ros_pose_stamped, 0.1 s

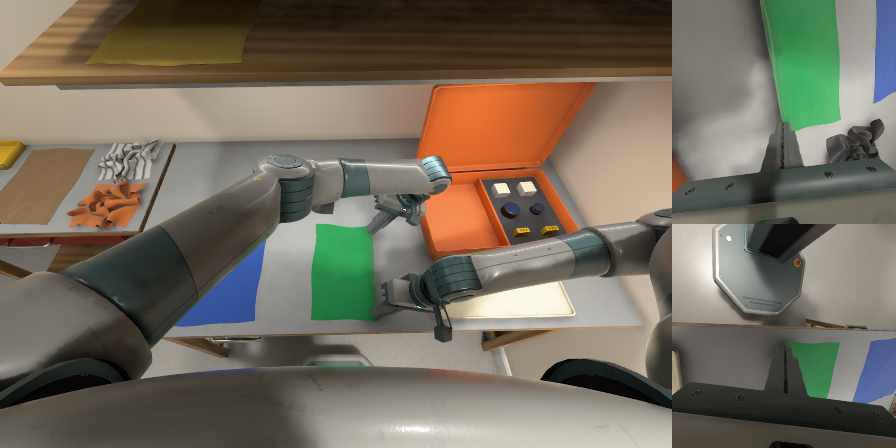R 302 -106 825, -1 42 -91, 2 91 42, 2. L 545 -108 826, 0 42 -91, 2 91 42, 2. Base. Head 0 58. Camera 124 -3 1535, 53 0 -85, 0 -100 0
right_pose: {position: {x: 0.3023, y: -0.1061, z: 0.8254}, orientation: {x: -0.009, y: -0.976, z: -0.217, w: 0.005}}
right_gripper: {position: 0.0019}
left_pose: {position: {x: 0.5451, y: -0.1080, z: 0.8260}, orientation: {x: -0.011, y: -0.976, z: -0.216, w: 0.001}}
left_gripper: {position: 0.0019}
base: {forward: 0.0000, left: 0.0000, turn_left: 0.000}
head: {pan: 0.000, tilt: 1.014}

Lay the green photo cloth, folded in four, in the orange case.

right_pose: {position: {x: 0.3023, y: -0.1041, z: 0.8257}, orientation: {x: -0.009, y: -0.976, z: -0.217, w: 0.005}}
right_gripper: {position: 0.0000}
left_pose: {position: {x: 0.5452, y: -0.1060, z: 0.8259}, orientation: {x: -0.011, y: -0.976, z: -0.216, w: 0.001}}
left_gripper: {position: 0.0003}
head: {pan: -0.003, tilt: 1.013}
